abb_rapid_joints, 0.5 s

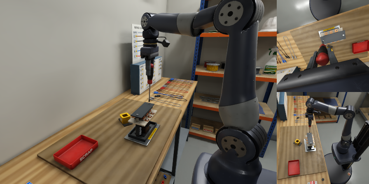R joints 26 18 66 0 96 -25, 438 -184 325, 0 -1 -100, 2 100 -1, 33. Torso joints 480. Base. Camera 194 477 489, 39 -85 -36, -91 -42 -1
MoveAbsJ [25.9,17.7,65.8,-0.3,96.3,-24.6], vmax, fine, tool0;
g_MoveTo 32.8;
Set_torso [479.7];
Set_base [0.0,0.0,0.0];

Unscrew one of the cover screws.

MoveAbsJ [25.8,17.9,65.5,0.0,96.5,42.1], vmax, fine, tool0;
g_MoveTo 0.0;
